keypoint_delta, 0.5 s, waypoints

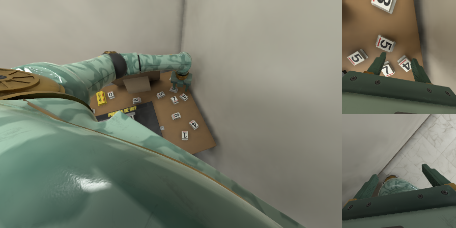R 270 853 -221, 32 92 -24, -31 -13 -94, 110. L 58 560 464, 1 99 10, 98 1 -18, 63. Base. Head 32 63. Camera 1415, 0 89 45, 100 0 0

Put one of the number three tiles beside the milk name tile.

R500500500 L462513606509497503517497533 B500500500
